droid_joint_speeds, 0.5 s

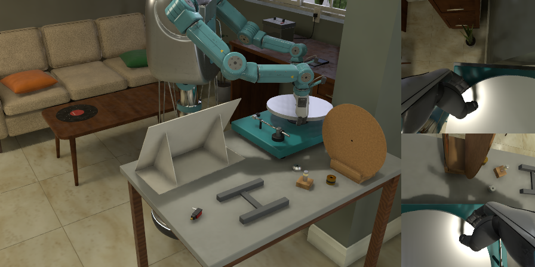R joints 48 17 -36 53 42 -86 104, 543 -190 139, -3 69 -72, 3 -72 -69, 18, tips 15 34 123, 21 67 124, 3 67 124. L joints 46 7 -41 53 42 -80 118, 529 66 122, 3 -77 -64, 3 -64 77, 18, tips 17 -32 123, 22 -66 124, 7 -65 124. Torso joints 456. Base. Camera 463 -1819 904, -19 86 -47, 98 21 -1

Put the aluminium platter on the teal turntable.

[-0.03, -0.01, 0.05, -0.11, 0.06, 0.12, -0.11, 0.96, 0.000, 0.000, 0.000, 0.000, 0.000, 0.000, 0.000, 0.000, 0.000, 0.02, -0.03, -0.05, 0.00, -0.07, -0.04, 0.07, 0.96, 0.000, 0.000, 0.000, 0.000, 0.000, 0.000, -0.002, 0.000, -0.003, 0.000, 0.000, 0.000, 0.000]
